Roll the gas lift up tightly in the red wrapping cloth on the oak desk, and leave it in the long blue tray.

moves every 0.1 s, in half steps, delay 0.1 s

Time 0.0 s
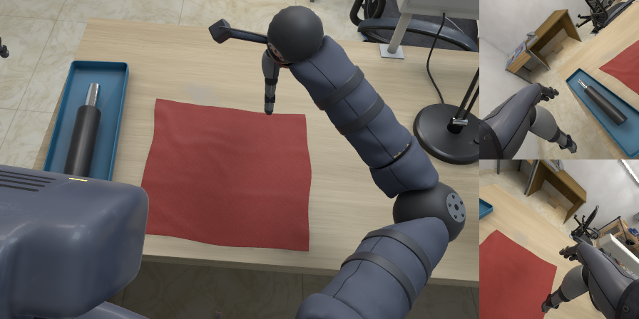C553 R524651403500600500511500599096t515488623i521606624m504606625r487607622l472604602e576643335 L409640388500600500489500401096t515512623i521394624m504394625r487393622l472396602e341629333

hold
B500500495
B500500484
B500500467
R504500500 L504500500 B500500452
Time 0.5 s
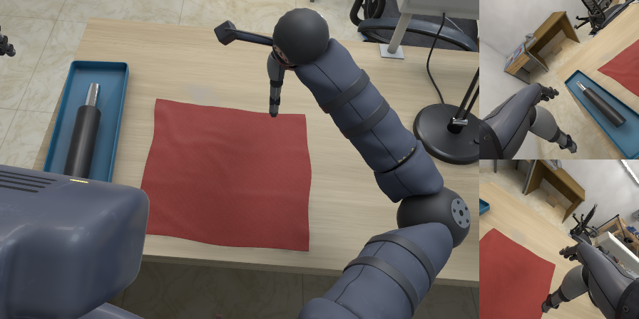C553 R528651402500600500514500599096t515488623i521606624m504606625r487607622l472604602e577644333 L412641390500600500486500401096t515512623i521394624m504394625r487393622l472396602e342629335

R507500498 L506500500 B500500441
B500500435
R501500498 B500500432
L500498500 B500500433
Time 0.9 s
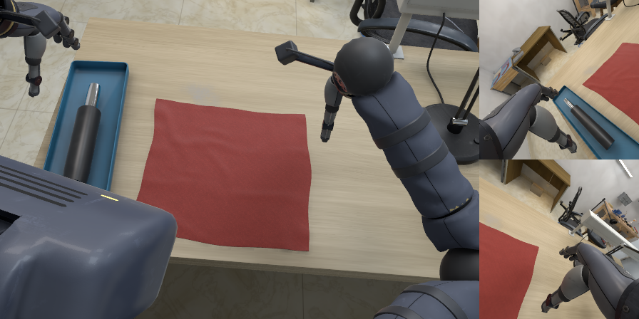C553 R553651387500600500532500595096t515488623i521606624m504606625r487607622l472604602e588643313 L437641397500600500468500405096t515512623i521394624m504394625r487393622l472396602e356630355

B500500438
B500500447
L498500499 B500500459
B500500474
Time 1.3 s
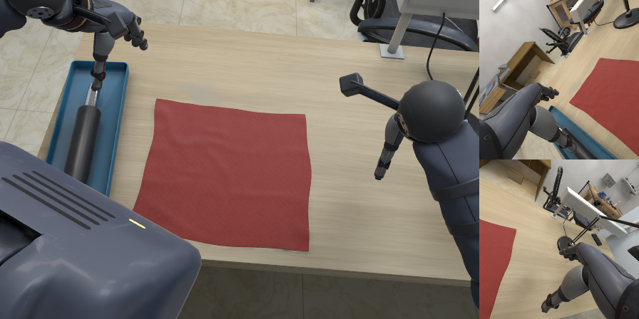C553 R574651369500600500549500587096t515488623i521606624m504606625r487607622l472604602e595644288 L461640400500600500451500413096t515512623i521394624m504394625r487393622l472396602e376629374

R495498502 L496500500 B500500489
L496500500
L496500500
R500500500
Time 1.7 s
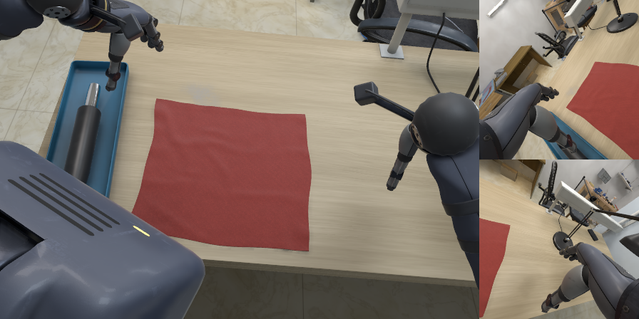C553 R576651366500600500551500586096t515488623i521606624m504606625r487607622l472604602e596643282 L465640400500600500448500414096t515512623i521394624m504394625r487393622l472396602e381629378

hold
hold
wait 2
R498500499
R496502500500500504500
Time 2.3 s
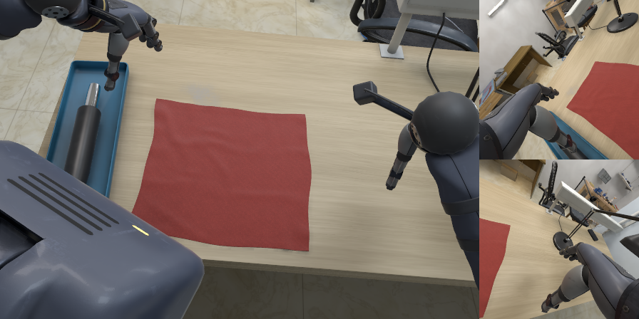C553 R576651366500600500551500586096t515488623i521606624m504606625r487607622l472604602e596643283 L465640400500600500449500414096t515512623i521394624m504394625r487393622l472396602e380629378

R489506502501500509500
R481508504499500513500e500500500
R475510503500500517500e501498498
R471512502501500520500e502500494
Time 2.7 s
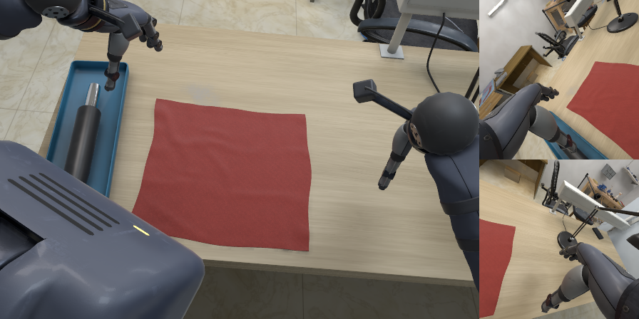C553 R573653367493600500551504586096t515488623i521606624m504606625r487607622l472604602e595644283 L465640400500600500449500414096t515512623i521394624m504394625r487393622l472396602e380629378

R463516501499500525500e502502494
R456514503499502532500e501502496
R450514502497504535500e501504496
R446512501496504539500e501504496
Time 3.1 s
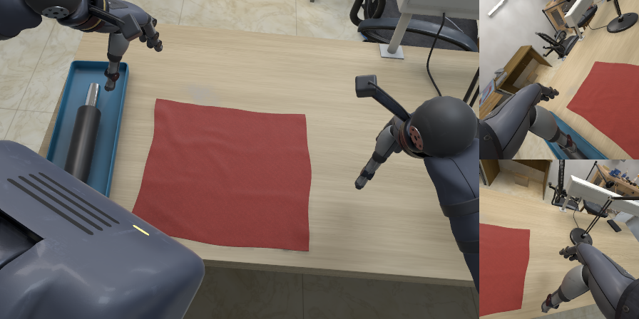C553 R563656367472596500550515585096t515488623i521606624m504606625r487607622l472604602e596644282 L465640400500600500449500414096t515512623i521394624m504394625r487393622l472396602e380629378

R441510497494506543500e503504493
R438506495492508548500e500508496
R434500494490510554500e500508494
R432494493486512559500e503502493
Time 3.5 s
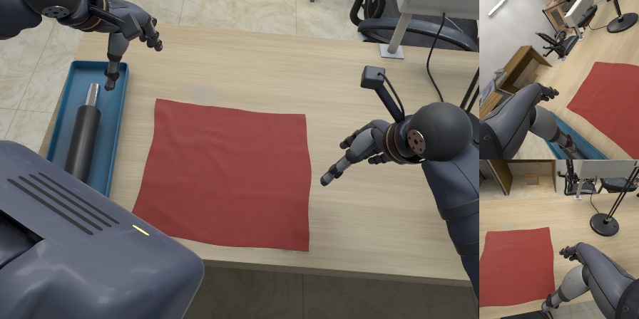C553 R549657366441581497546536581096t515488623i521606624m504606625r487607622l472604602e596645281 L465640400500600500449500414096t515512623i521394624m504394625r487393622l472396602e380629378

R433488491481514561500e502504494
R435480492476518564500e499508497
R437472491470520568500e500508496
R443464493466520571500e500508494
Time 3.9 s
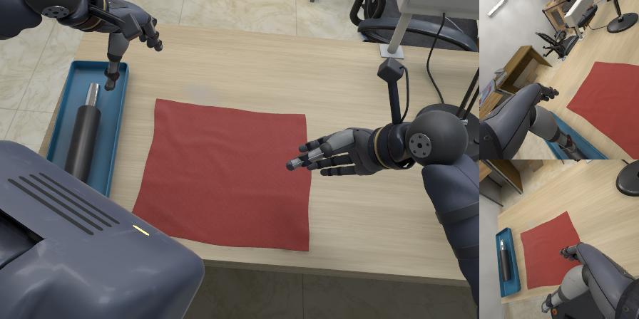C553 R533652365410544497530567568096t515488623i521606624m504606625r487607622l472604602e596646280 L465640400500600500449500414096t515512623i521394624m504394625r487393622l472396602e381629378

R452458497459522572500e500508494
R461450500454524575500e503502493
R472446506447524576500e504502491
R484444513442524578500e501508492
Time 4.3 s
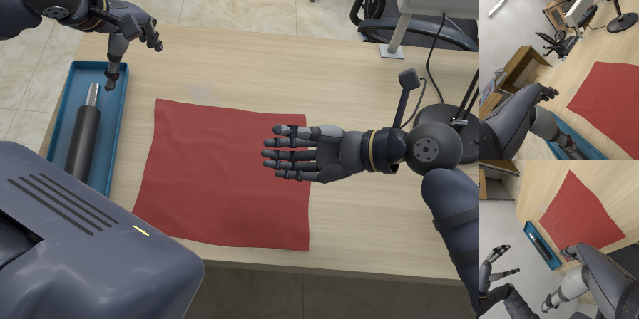C553 R522640365401490508494592539096t515488623i521606624m504606625r487607622l472604602e596648278 L465641400500600500449500414096t515512623i521394624m504394625r487393622l472396602e380630378

R499448519436524578500e501508492
R512452526431522579500e502508490
R523458535428520582500e501508492
R534468541424518582500e499512491
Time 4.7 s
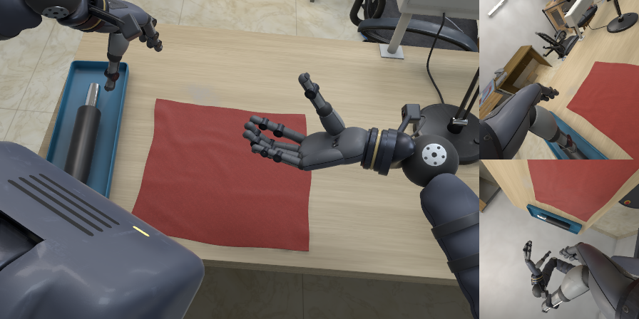C553 R523627371425448541443582499096t515488623i521606624m504606625r487607622l472604602e597649276 L465640400500600500449500414096t515512623i521394624m504394625r487393622l472396602e381630378

R543480544421516583500e499512491
R550488547423514584500e502506490
R558500550425514583500e501508492
R561510553429516580500e500506494
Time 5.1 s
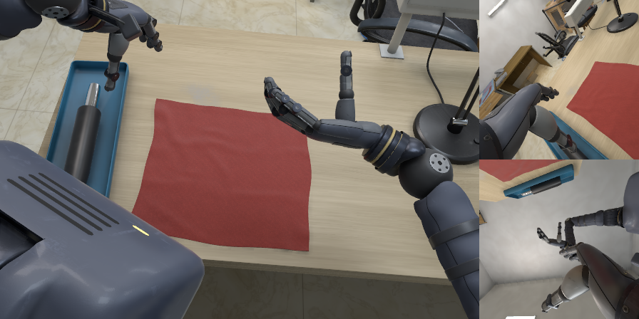C553 R535623383467451581406523475096t515488623i521606624m504606625r487607622l472604602e597650275 L465640400500600500449500414096t515512623i521394624m504394625r487393622l472396602e380629378

R560522555432518577500e500500500
R556530556435520569500e499500502
R552540554438522560500e498500506
R543548549442526551500e498494510
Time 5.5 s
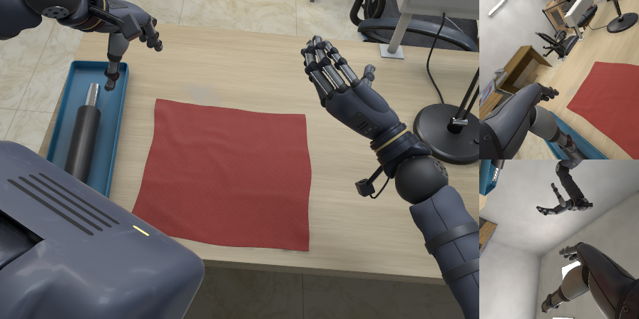C553 R549630396498490599409460494096t515488623i521606624m504606625r487607622l472604602e597651274 L465640400500600500449500414096t515512623i521394624m504394625r487393622l472396602e380629378

R534558541443526538500
R519566529442522523500
R505568515442516512500e497484518
R491566501442510506500e497484520
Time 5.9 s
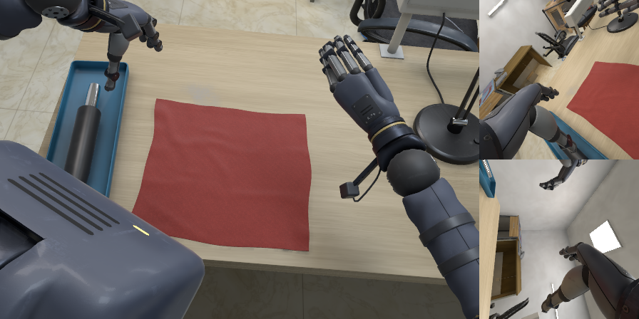C553 R557646404514535593424444532096t515488623i521606624m504606625r487607622l472604602e597648277 L465640400500600500449500414096t515512623i521394624m504394625r487393622l472396602e380629378

R477566487444502500500e495488519
R470562473446496496500e494486521
R463558462446488494500e498478516
R460552453448482495500e498476516
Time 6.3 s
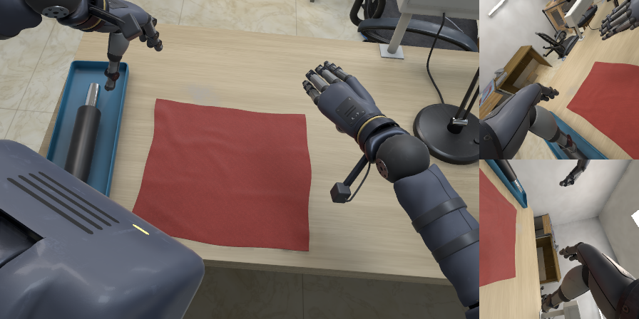C553 R551661399514570570424462552096t515488623i521606624m504606625r487607622l472604602e596645281 L465640400500600500449500414096t515512623i521394624m504394625r487393622l472396602e380629378

R457544445451480494500e496482516
R457534439455476495500
R459526433458474497500
R464518433461472496500
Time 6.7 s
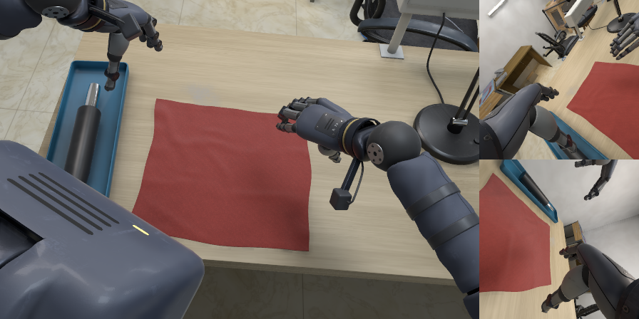C553 R542671386508590543414484548096t515488623i521606624m504606625r487607622l472604602e595641285 L465640400500600500449500414096t515512623i521394624m504394625r487393622l472396602e380629378

R466512433465470497500
R470506437468472499500e495486513
R475502441472474500500e495484513
R480498445475474499500e496488511
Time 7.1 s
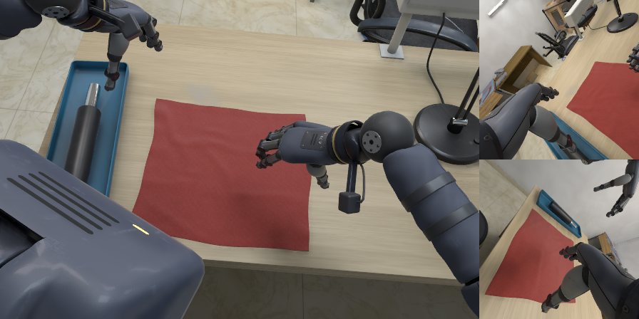C553 R534674370503598521405496531096t515488623i521606624m504606625r487607622l472604602e594639287 L465640400500600500449500414096t515512623i521394624m504394625r487393622l472396602e380629378

R483494450478476500500e496488511
R486492458482480502500e496488509
R490494464485484501500
R492494471489486500500
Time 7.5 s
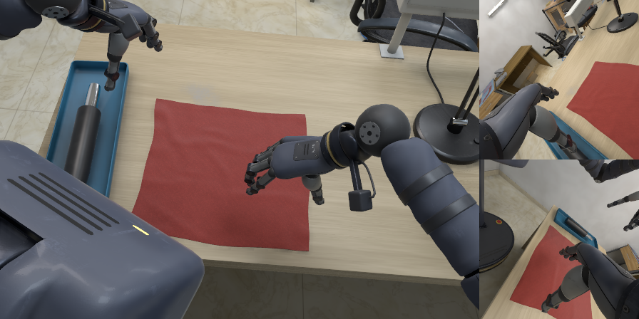C553 R531673359500600506401500514096t515488623i521606624m504606625r487607622l472604602e594636289 L465640400500600500449500414096t515512623i521394624m504394625r487393622l472396602e380629378

R493494478491488501500
R497496486494492500500
hold
hold
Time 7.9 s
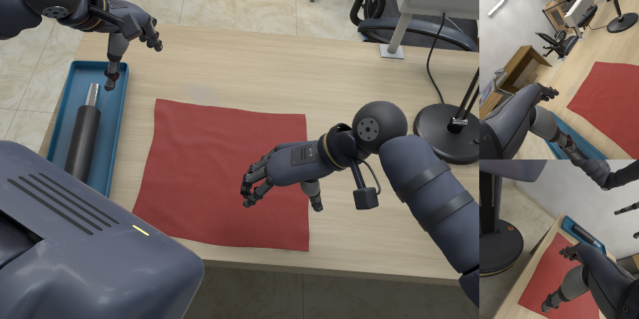C553 R529672355500600500400500507096t515488623i521606624m504606625r487607622l472604602e593636290 L465640400500600500449500414096t515512623i521394624m504394625r487393622l472396602e380629378

R501500498t500502501i500498501m500497500r500498500l500498501 L492508499500508500500t500498501i500502501m500502500r500503500l500502501
R501500498499500502500t500510501i500490501m500489500r500489500l500492504 L482518502500518500500t500490501i500510501m500511500r500511500l500508504
R498500499t500511501i500489501m500488500r500488500l500492504 L467534502500530500500t500489501i500511501m500512500r500512500l500508504
Rt500513500i500487500m500488500r500488500 L454546504500542500500t500487500i500513500m500512500r500512500
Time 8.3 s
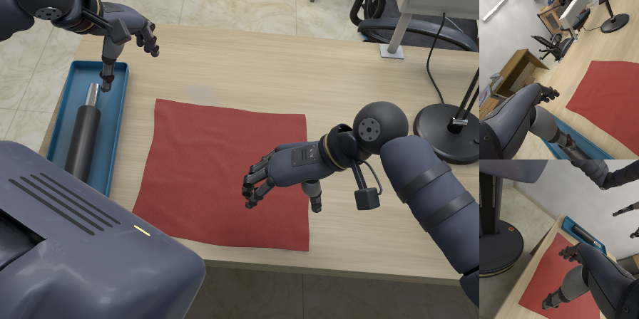C553 R530672355499600500400499507090t515494624i521599626m504600625r488600622l472600605e593636290 L462643400500600500441500420090t515506624i521401626m504400625r488400622l472400605e377630375

Rt500512500i500489500m500488500r500488500l501495503 L443556504500552500500t500497500i500501500m500501500r500505500l501504502
Rt500513500i500488500m500488500r500488500l501488503 L439562502500558500500t500487501i500506501m500504500r500506500l501506503
Rt500507500i500490500m500489500r500489500l501489503 L438566504501560498500t500497500i500501500m500501500
Rt500505500i500496500m500495500r500495500l500492501 L438566506501560498500t500486500i500508500m500504500r500503500
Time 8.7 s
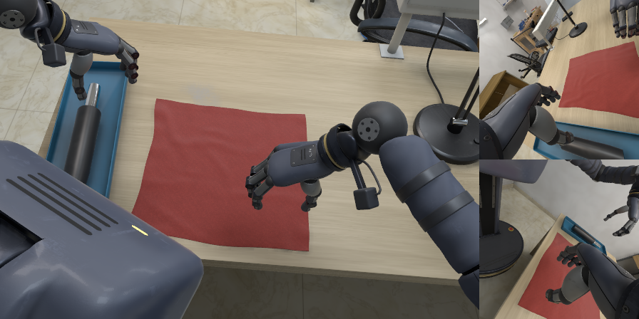C553 R529672355499600500400499507060t515509624i521584626m504585625r488585622l473588610e593636290 L450656401499600500414499449072t515495625i521409626m504407625r488409622l473407608e361630360

Rt500499500m500499500r500496500l499500499 L438566506500562500500t500502499i500499499m500503500
Rt500508500i500497500m500499500l499500498 L440566505500560500500t500496500i500501500
Rt500502500i500498500m500498500l499506498 L451572505500548500500t500506500m500502500
Rt500507500i500496500m500497500l499500498 L464578503500536500500
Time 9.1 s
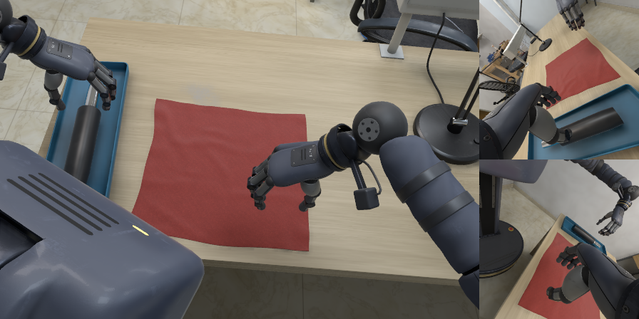C553 R529672355499600500400499507052t515513624i521580626m504581625r488580622l473581611e593636290 L437671402500600500400500491065t515491624i521411626m504411625r488411622l473409609e354626351

Rt500499500i500499500m500499500 L480564501500522500500
Ri500501500l500498500 L494542500
Rt500498500i500501500 L500520500
L501506498
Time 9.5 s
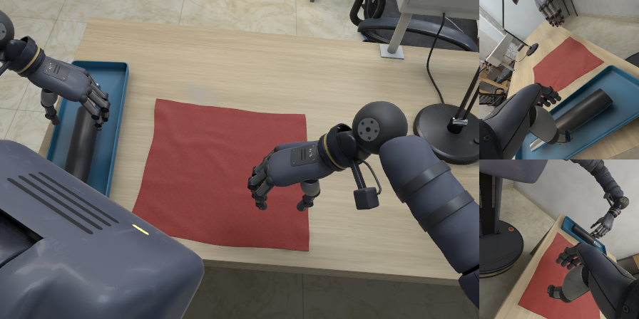C553 R529672355500600500400500507050t515514624i521579626m504579625r488580622l472582609e593636290 L433683402500600499400500504068t515494625i521412626m504411625r488411622l473410609e354627351

hold
hold
L500516500
L499534502502500501500
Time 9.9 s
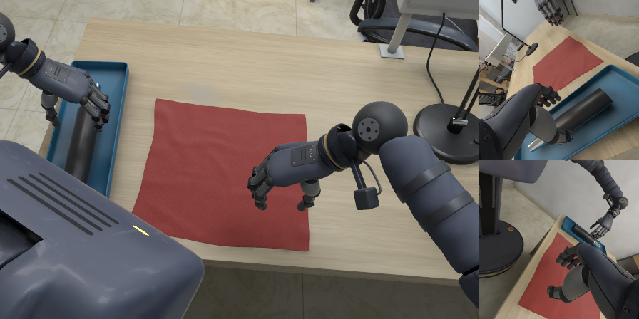C553 R529672355500600500400500507050t515514624i521579626m504580625r488580622l472582610e593636290 L433684402500600500400500504068t515494625i521412626m504411625r488411622l473410609e354627351

L499548502
L500554500
L500550500
L500540500
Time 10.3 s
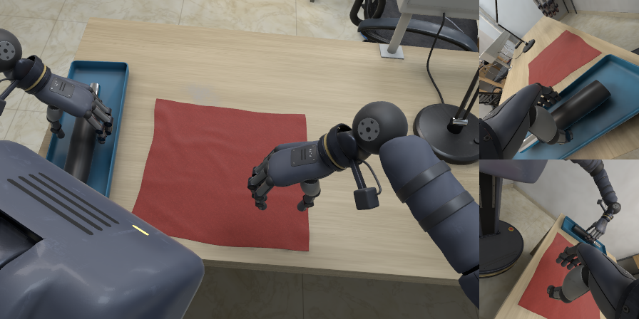C553 R529672355500600500400500507050t515514624i521579626m504580625r488580622l472582610e593636290 L433695402500600500400500504068t515494625i521412626m504411625r488411622l473410609e355628352

L500522500
hold
hold
Lt500497500i500503500m500504500r500504500l500505501
Lt500496500m500505500r500505500l500506500
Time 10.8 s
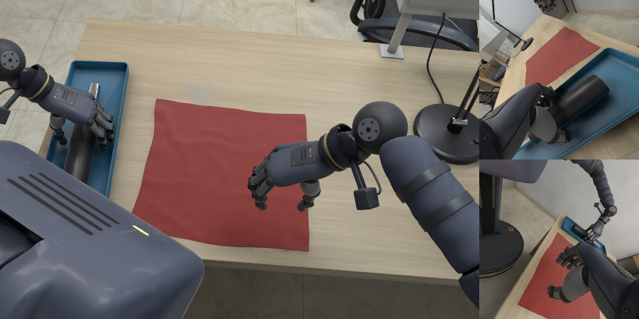C553 R529672355500600500400500507050t515514624i521579626m504580625r488580622l472582610e593636290 L433699403500600500400500504068t515494625i521412626m504411625r488411622l473410609e355629353

Li500503500m500505500r500505500
Lt500496500i500504500m500505500r500505500l500504500
Lt500496500m500505500r500505500l500505500
Lt500496500i500504500m500505500r500505500l500506500
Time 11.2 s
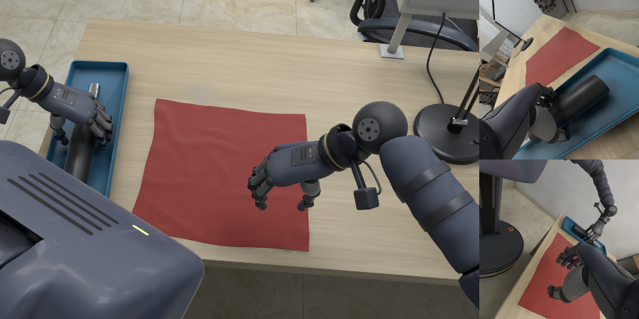C553 R529672355500600500400500507050t515514624i521579626m504580625r488580622l472582610e593636290 L433699403500600500400500504058t515490625i521416626m504418625r488418622l473417609e355629353

Lt500496500i500504500m500505500r500505500
Lt500496500i500504500m500505500r500505500l500505500
Lt500496500i500505500m500505500r500505500l500505500
Lt500496500i500505500m500500499r500505500l500505500
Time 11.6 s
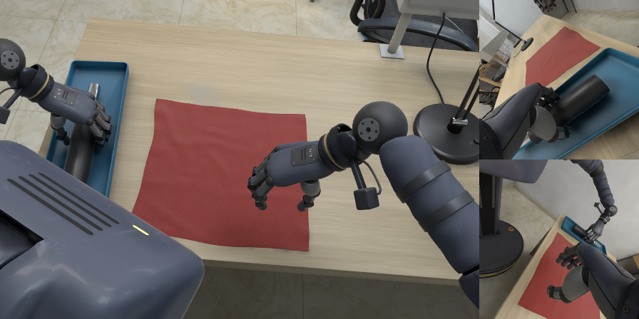C553 R529672355500600500400500507050t515514624i521579626m504580625r488580622l472582610e593636290 L433699403500600500400500504048t515485625i521421626m504423626r488424622l473424609e355629353

L498500499t499500500i500506500m500499500r500501500l500505500
Lt500494499i500503499m500502499r500501500l500501500
Lt501483497i500508498m500506499r500502499
Lt502472493i500513497m500509498r500504499
Lt502471493i500515497l500502500
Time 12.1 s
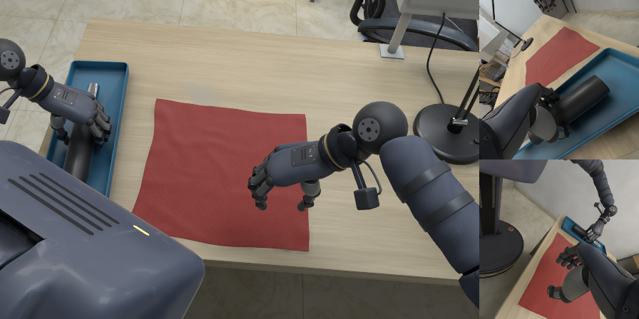C553 R529672355500600500400500507050t515514624i521579626m504580625r488580622l472582610e593636290 L433699403500600500400500504045t515484624i521423625m504424625r488425622l473427609e355629353

Lt502471493i500516497m500510498
hold
hold
Li499516497l500502500
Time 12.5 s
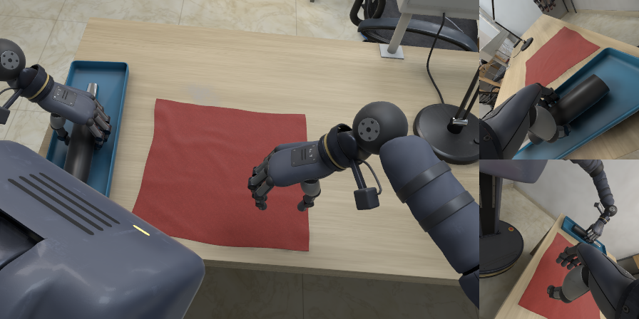C553 R529672355499600500400500507050t515514624i521579626m504580625r488580622l472582610e593636290 L433699403500600500400500504043t516483624i521424625m504425625r487426621l473428609e355629353

L500498500
L500484500
L500466500
L504438500
L515416495t500471493r500504499
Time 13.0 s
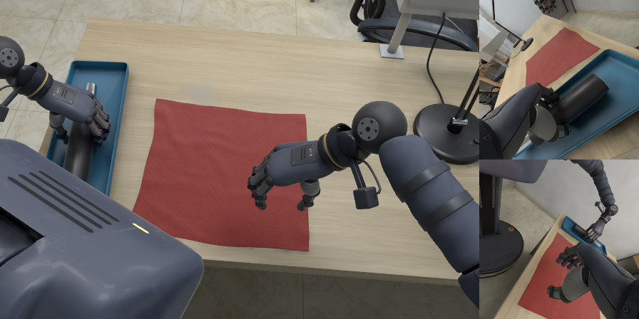C553 R529672355500600500400500507050t515514624i521579626m504580625r488580622l472582610e593636290 L433696403500600500400500504043t517483625i520424625m504425626r487426621l473429609e355629352

L547424488502502501500
L580452481500504500500
L606478476500504500500
L613490475500504500500e553538563
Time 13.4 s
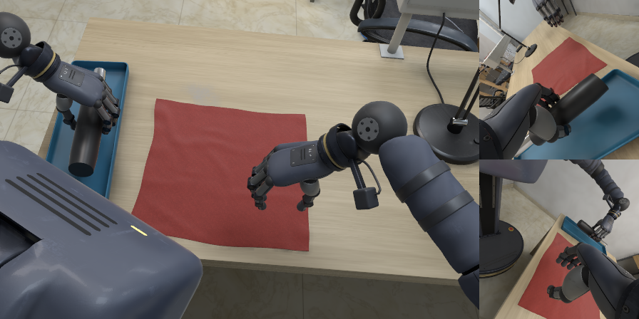C553 R529672355500600500400500507050t515514624i521579626m504580625r488580622l472582610e593636290 L442683400500600500400500505043t516483625i520424625m504425626r487427621l473429609e357630355

L616494472500506500500e564536567
L616494472501506498500t499471492r501503500e573532567
L615496473501506498500
L613494473501506498500
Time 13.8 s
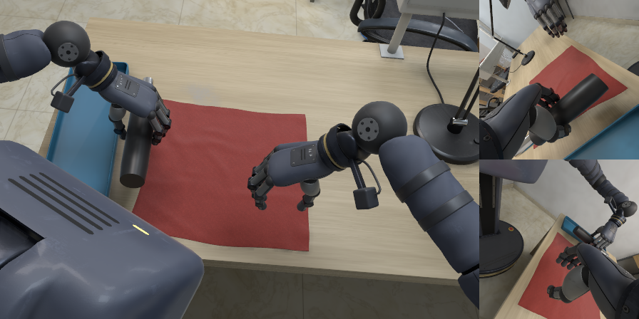C553 R529672355500600500400500507050t515514624i521579626m504580625r488580622l472582610e593636290 L467683395499600500400499509043t516483625i520424625m504425626r487426621l473429609e371639370

L613494473501506498500
L611496472
L597508477500504500500
L576520480
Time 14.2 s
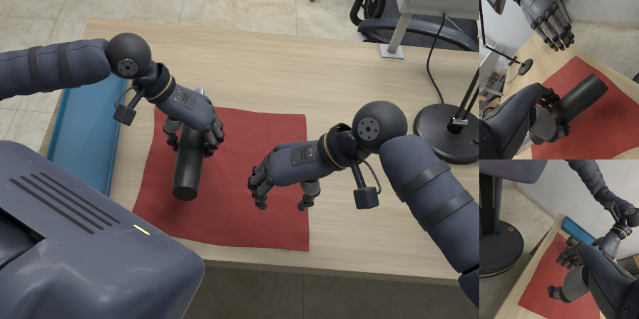C553 R529672355500600500400500507050t515514624i521579626m504580625r488580622l472582610e593636290 L492683389500600500401500513043t516483625i520424625m504425626r488426622l473429609e391645382

L543528489501502498500
L513526494
L498514499
hold
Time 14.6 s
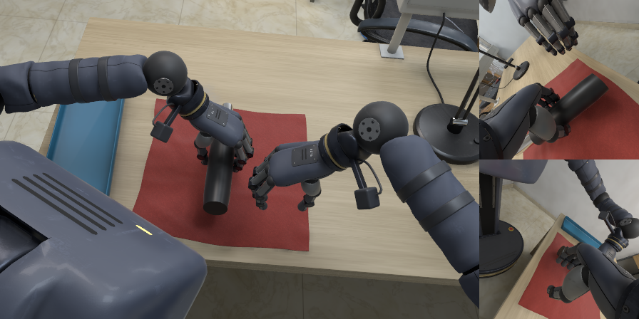C553 R530672355499600500400499507050t515514624i521579626m504580625r488580622l472582610e593636290 L503690387500600499401500515043t516483625i520424625m504425626r488426622l473429609e401650384

hold
hold
hold
hold
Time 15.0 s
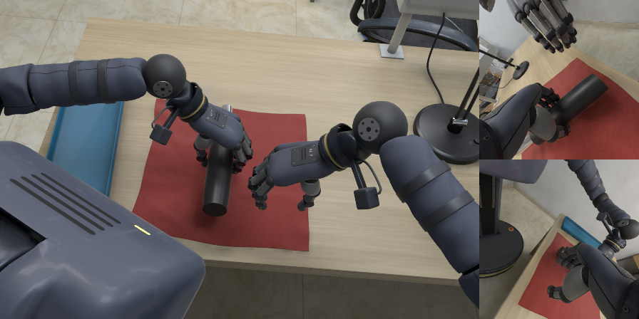C553 R529672355499600500400499507050t515514624i521579626m504580625r488580622l472582610e593636290 L503691387500600500401500515043t516483625i520424625m504425626r488426622l473429609e401650384

hold
L499492497
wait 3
L499502497502500501500t498471492i500516497m501510497r500505499
L499512497502502501500
L501522498
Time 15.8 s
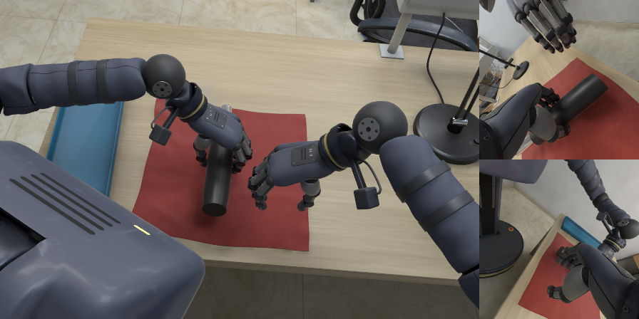C553 R529672355499600500400499507050t515514624i521579626m504580625r488580622l472582610e593636290 L503691387500600500401500515043t516483625i520424625m504425626r488426622l473429609e401651384

L500524500500502500500
L501522498
L501522498t500478495i500512498m500508498r500504499
L499512497502502501500t500492499i500504499m500503499r500501500
